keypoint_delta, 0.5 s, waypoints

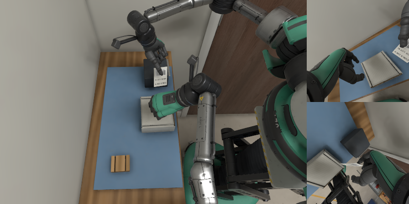R 33 616 503, 45 73 -52, 0 58 82, 25, tips 15 19 124, 15 75 125, 6 43 74, -10 40 66, -21 39 59. L 35 617 329, -1 99 14, 100 0 5, 25, tips 15 -19 125, 15 -74 126, 6 -43 75, -10 -40 66, -21 -39 59. Base. Camera 799, 1 87 50, 100 -1 0

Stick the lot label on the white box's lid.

R497507463500503505500497497t500505500i500500500m500500500r500500500l501500500 L496531490488501500511501501t500492500i500509500m500500499r500500500l500500500 B500500500
